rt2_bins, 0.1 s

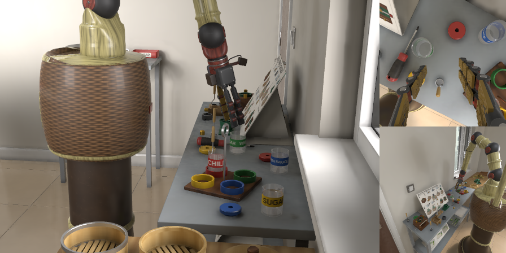R 491 -193 146, 24 11 -96, 45 -89 1, 66. Camera 472 -1832 603, -7 96 -29, 100 7 1

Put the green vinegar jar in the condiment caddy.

0 132 139 127 126 132 141 128
